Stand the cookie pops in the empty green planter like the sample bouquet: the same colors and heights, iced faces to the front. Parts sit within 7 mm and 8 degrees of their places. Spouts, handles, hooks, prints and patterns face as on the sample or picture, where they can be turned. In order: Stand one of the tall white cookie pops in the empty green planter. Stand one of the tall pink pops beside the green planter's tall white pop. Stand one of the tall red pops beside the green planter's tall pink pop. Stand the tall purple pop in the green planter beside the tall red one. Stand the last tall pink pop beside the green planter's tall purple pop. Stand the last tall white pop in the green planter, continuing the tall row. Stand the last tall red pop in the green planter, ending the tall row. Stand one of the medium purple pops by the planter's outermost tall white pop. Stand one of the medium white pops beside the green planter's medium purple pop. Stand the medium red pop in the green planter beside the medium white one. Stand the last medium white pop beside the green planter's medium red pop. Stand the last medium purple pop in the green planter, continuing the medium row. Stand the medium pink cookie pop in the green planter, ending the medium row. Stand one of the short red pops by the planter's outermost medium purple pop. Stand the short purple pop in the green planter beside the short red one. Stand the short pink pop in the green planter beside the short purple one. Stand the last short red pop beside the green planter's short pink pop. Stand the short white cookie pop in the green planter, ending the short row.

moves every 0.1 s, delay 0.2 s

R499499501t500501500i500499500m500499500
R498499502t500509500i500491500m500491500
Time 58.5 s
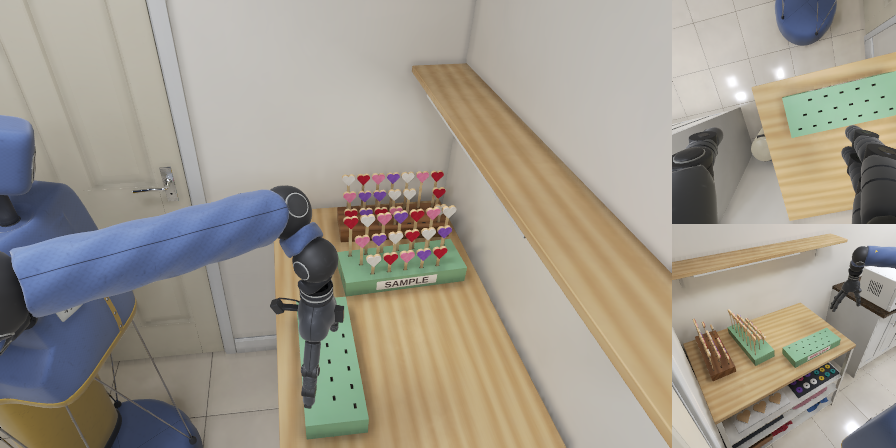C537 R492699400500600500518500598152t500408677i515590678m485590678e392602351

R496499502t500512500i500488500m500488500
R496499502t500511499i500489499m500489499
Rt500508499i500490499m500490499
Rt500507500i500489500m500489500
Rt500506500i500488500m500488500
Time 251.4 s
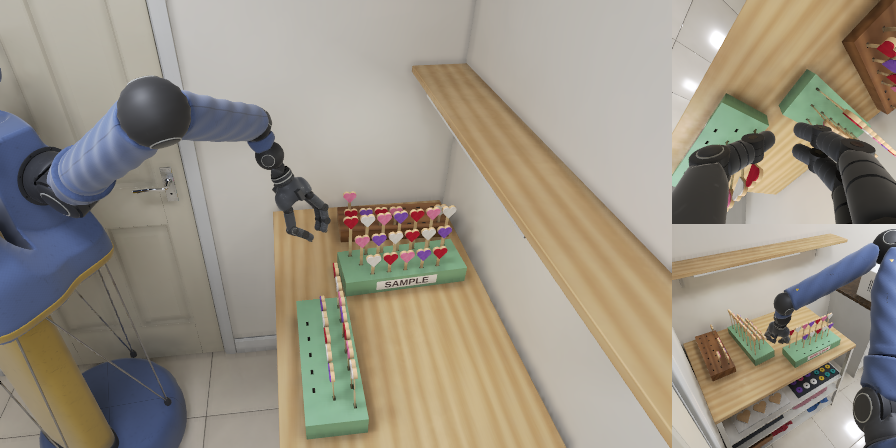C537 R487716528543590492566475570022t500477676i515522678m485522678e421586443

R515502542496482504500e524511525
R514502543497483503500e524511528
R515503544497483503500e523510531
R515503544496483503500e522511533
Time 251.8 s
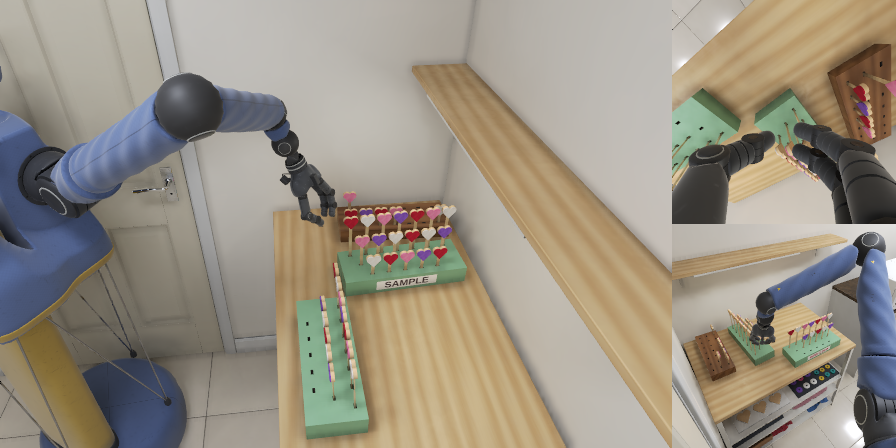C537 R493718548539592496547484587022t500477676i515522678m485522678e432589456

R515503543497484502500e523516531
R515503542497485502500
R515503542497486502500
R515504543498486502500
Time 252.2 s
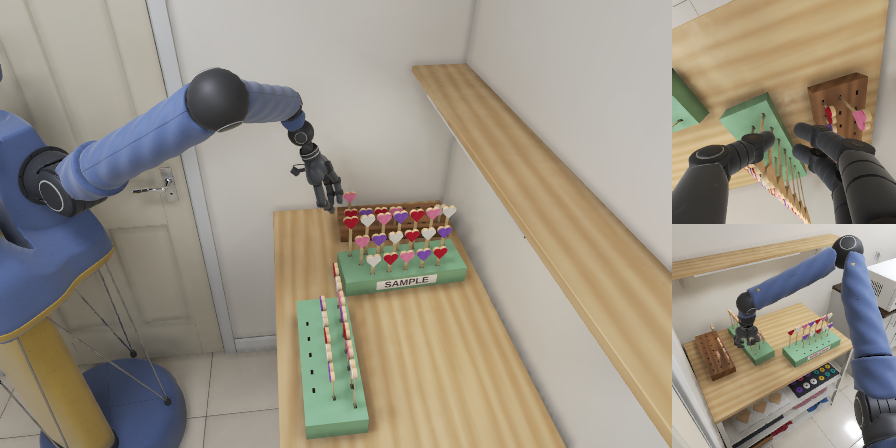C537 R499720565535594499527491596022t500477676i515522678m485522678e441592471

R514504543498488502500
R514503541498489502500
R513503538499491501500
R512504532499493501500e509510531
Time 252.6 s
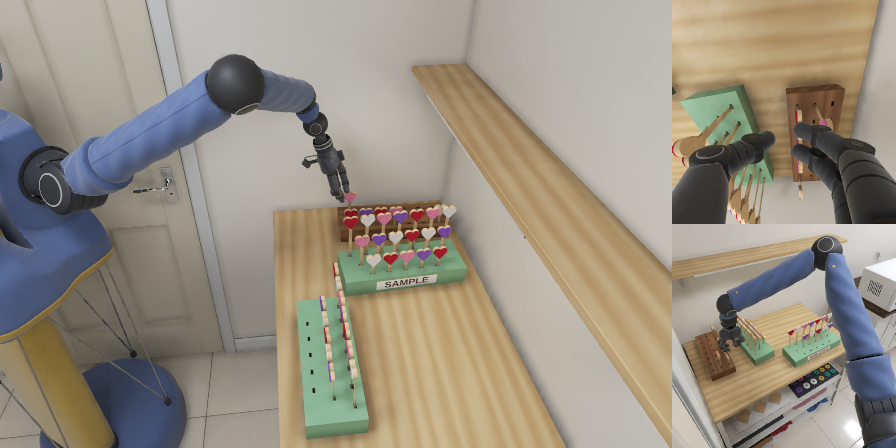C537 R507723587530595500505498600022t500477676i515522678m485522678e446592491

R509503526500494501500
R507503521500496500500
R504502515500497500500
R501502509
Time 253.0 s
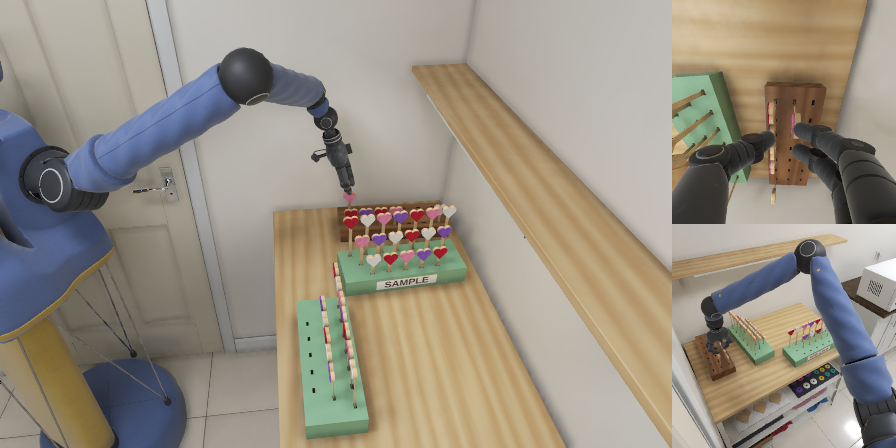C537 R513725600528596501495500600022t500477676i515522678m485522678e449594506

R501501504
hold
hold
hold
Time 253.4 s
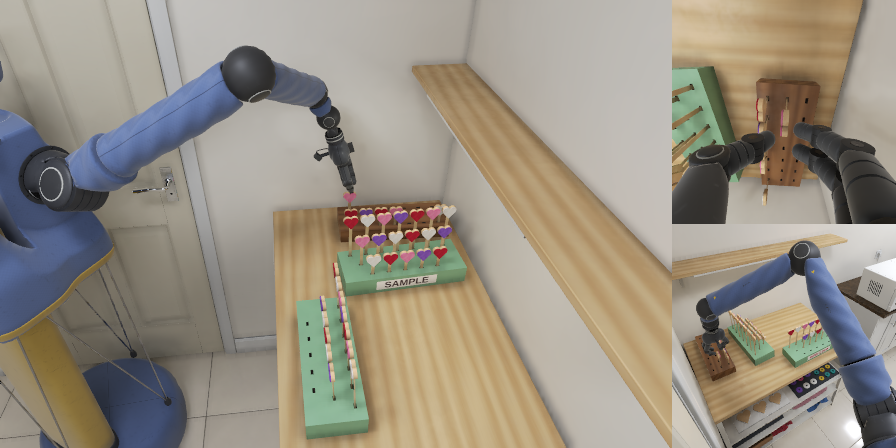C537 R514727604528596502493500600022t500477676i515522678m485522678e450595512

hold
hold
R497498499500499500500
hold
hold
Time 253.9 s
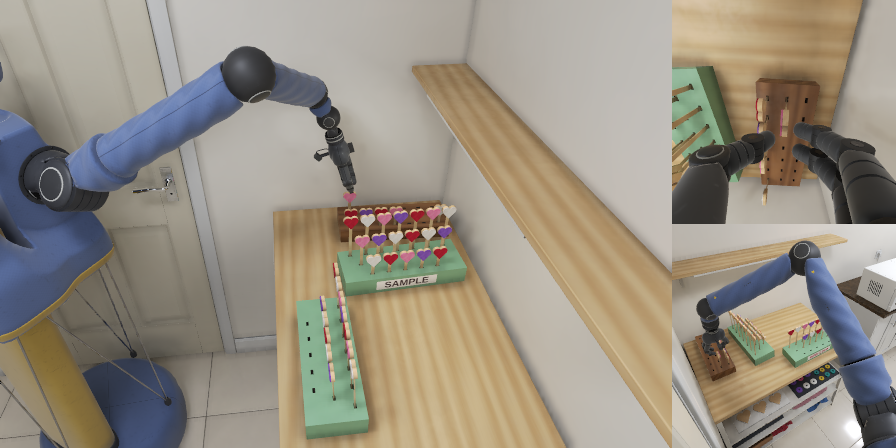C537 R514727604528596502493500600022t500477676i515522678m485522678e450595512

hold
R499505500
R498512500
R498517499
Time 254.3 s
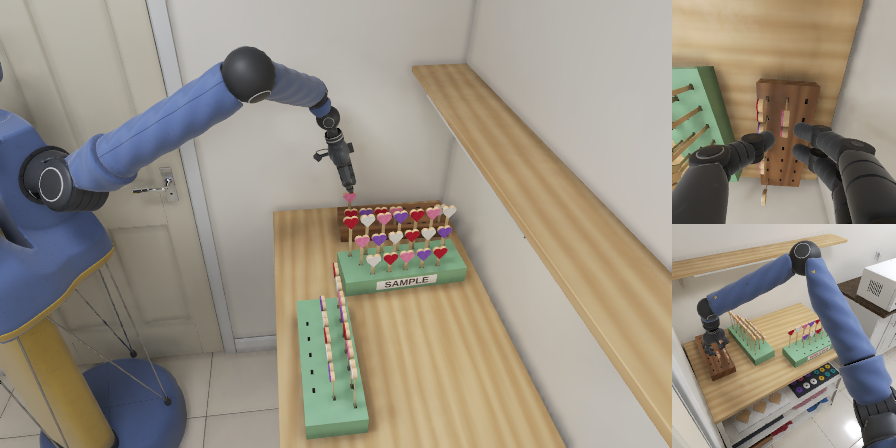C537 R514727604528596502492500600022t500477676i515522678m485522678e450595511

R498518499t500504500i500496500m500495500
R498513499t500505500i500495500
R498506500i500495500m500495500
R498500501t500505500i500495500m500494500
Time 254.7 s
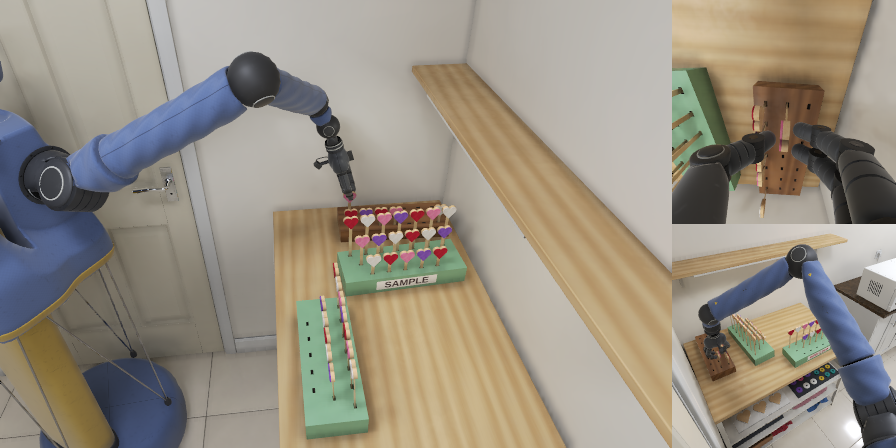C537 R514736604528596502492500600019t500479676i515520678m485520678e452598513

R498498501t500505500i500495500m500495500
Ri500495500m500494500
R499498500t500502499i500498499m500498499
Rt500505498i500496498m500496498
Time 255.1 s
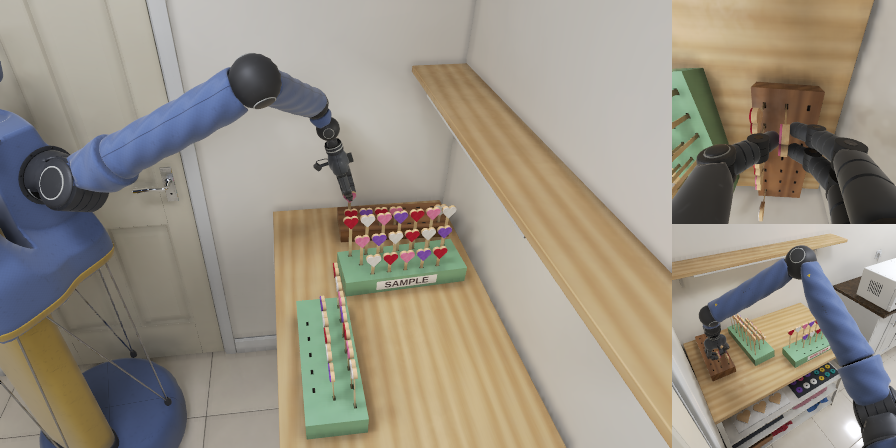C537 R514737604528596502492500600009t500483677i515515679m485515679e452599514

Rt500508496i500494497m500494497
Rt500509496
R498494500t500509496i500493497m500493497
R498489500
R498484500
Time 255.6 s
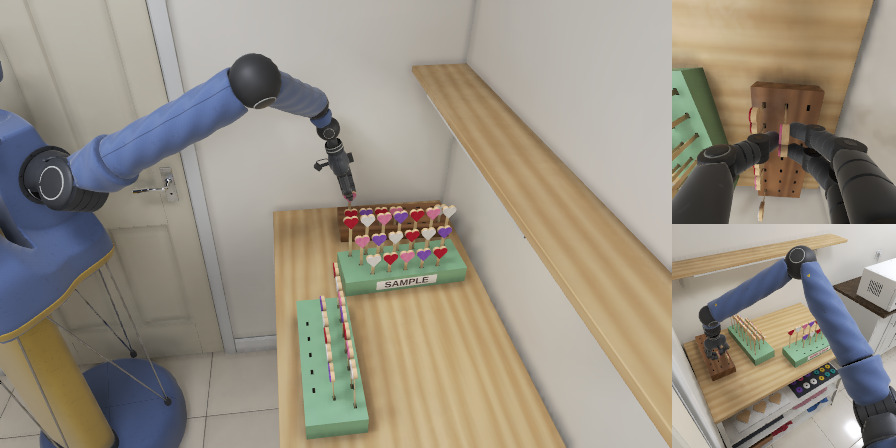C537 R514737604528596502492500600008t500484676i515514678m485514678e452599514

R499479499
R499472499
R497468499
R490472495500502500500
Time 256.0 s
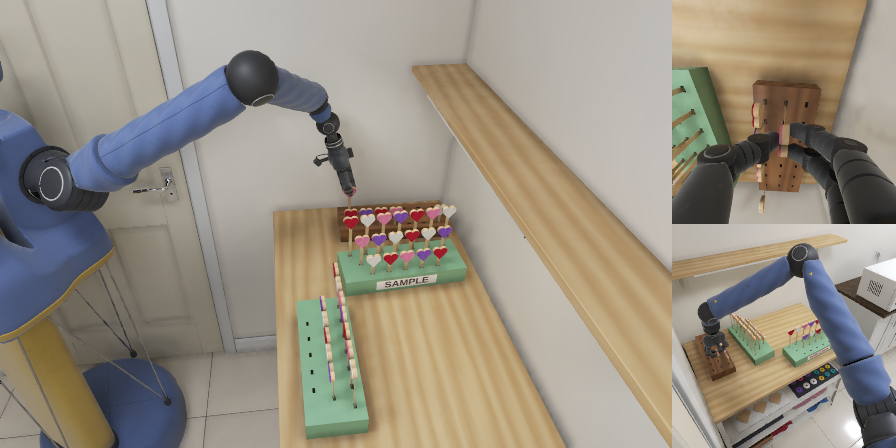C537 R514732605528596502492500600007t500484676i515514678m485514678e451597512

R483478489500505499500
R474483480500508499500
R466485471500511500500
R468489462500513500500e495497468
